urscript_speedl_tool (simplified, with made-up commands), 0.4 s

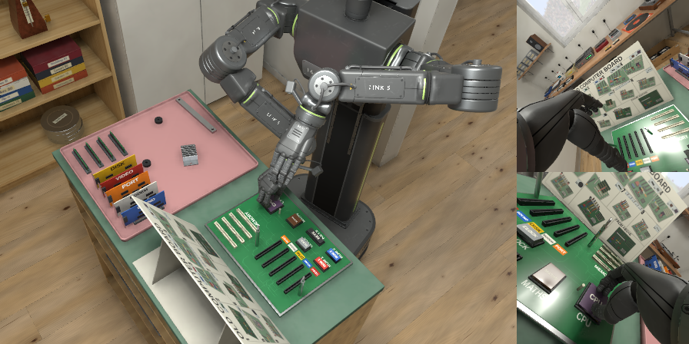R 91 1166 839, 0 100 0, -79 0 -61, 18, tips 13 26 103, 20 56 104, 5 57 104, -8 34 56, -18 33 50. L 99 871 725, 0 100 0, 61 0 80, 81, tips 13 10 103, 18 -89 104, 3 -90 105, -11 -90 102, -24 -88 86. Base. Camera 1202, 3 78 63, 100 -4 0

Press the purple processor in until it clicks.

right: speedl(in_tool([-0.004, 0.006, -0.029, 0.01, 0.01, 0.00]), a=5)
right: rq_move(102)
right: set_thumb([0.000, -0.026, 0.000])
right: set_index([0.000, 0.020, 0.003])
right: set_middle([0.002, 0.012, 0.003])
right: set_ring([0.000, 0.000, 0.000])
right: set_little([0.000, 0.000, 0.000])
left: speedl(in_tool([-0.001, -0.001, 0.001, 0.00, 0.00, 0.00]), a=5)
left: rq_move(0)
left: set_thumb([0.000, 0.000, 0.000])
left: set_index([0.000, 0.000, 0.000])
left: set_middle([0.000, 0.000, 0.000])
left: set_ring([0.000, 0.000, 0.000])
left: set_little([0.000, 0.000, 0.000])
set_base([0.000, 0.000, 0.000])
